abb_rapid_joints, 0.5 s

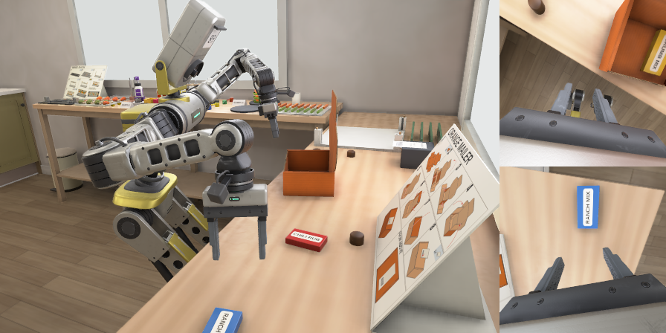R joints 116 91 -102 82 -101 101 -105, 341 -618 103, 2 -15 -99, -100 -7 -1, 73. L joints 133 43 -116 124 -71 75 -107, 371 150 133, 17 0 -98, 0 -100 0, 40. Torso joints 283. Base. Camera 443 -1181 466, -12 94 -33, 99 12 -4
T_ROB_R: MoveAbsJ [116.0,91.1,-101.5,81.8,-101.1,101.3,-105.3], vmax, fine, tool0;
T_ROB_R: g_MoveTo 73.3;
T_ROB_L: MoveAbsJ [133.0,43.0,-116.3,124.0,-71.4,75.3,-107.2], vmax, fine, tool0;
T_ROB_L: g_MoveTo 40.1;
Set_torso [283.0];
Set_base [0.0,0.0,0.0];

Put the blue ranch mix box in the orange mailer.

T_ROB_R: MoveAbsJ [110.7,85.2,-100.7,53.9,-101.9,96.2,-113.0], vmax, fine, tool0;
